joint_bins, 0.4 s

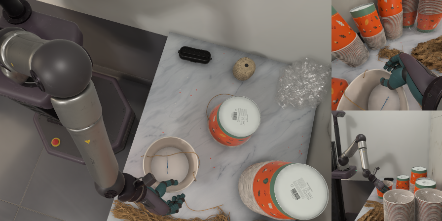R joints 17 49 -24 105 -60 -41 113, 582 -226 116, 48 52 -70, 63 -77 -14, 29, tips 15 24 124, 21 67 126, 4 68 125, -12 67 122, -28 72 109. Torso joints 661. Camera 536 -207 1018, -7 23 -97, 96 29 0

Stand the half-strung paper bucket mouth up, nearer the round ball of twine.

128 128 128 128 128 128 128 43 128 130 128 128 122 128 128 123 128 128 122 128 128 123 128 128
